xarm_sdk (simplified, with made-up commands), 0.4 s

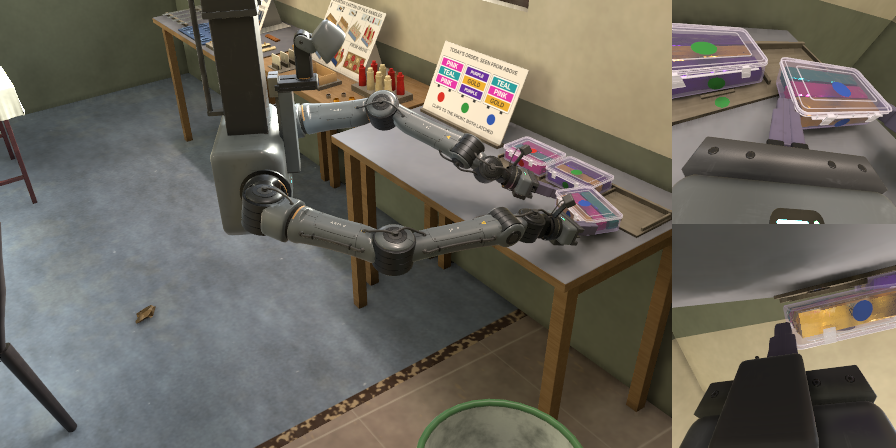R 873 -211 858, 90 31 -31, -31 95 4, 0. L 839 -24 858, 92 -14 -36, -10 -99 12, 0. Base. Camera 242 -1669 1857, -2 84 -54, 100 -2 -6
right.set_servo_cartesian([872.6, -211.3, 857.8, 172.7, 71.7, -168.9])
right.set_gripper_position(0)
left.set_servo_cartesian([838.7, -24.4, 857.7, 161.8, -67.5, 11.0])
left.set_gripper_position(0)
base.move(0.0, 0.0, 0.0)

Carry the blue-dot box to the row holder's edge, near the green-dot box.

right.set_servo_cartesian([906.4, -195.6, 855.9, 171.6, 71.9, -168.8])
right.set_gripper_position(3)
left.set_servo_cartesian([873.1, -24.8, 854.8, 160.4, -67.9, 11.3])
